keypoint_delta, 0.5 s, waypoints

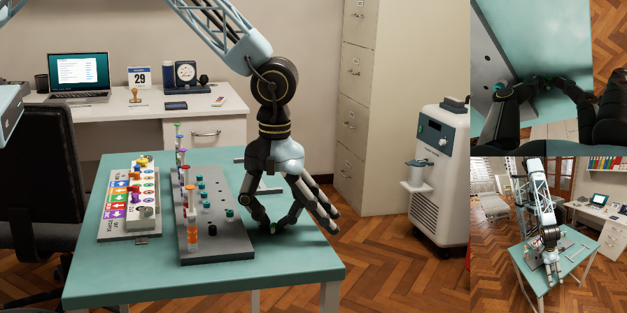R 72 442 854, 1 100 0, 98 -1 -19, 13, tips 0 -19 175, 30 118 162, 0 17 177, -30 116 164. Camera 466, 0 34 94, 100 1 0

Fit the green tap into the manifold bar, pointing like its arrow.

R509501490503500489494500511t500501500i500502499m500499500r500504496
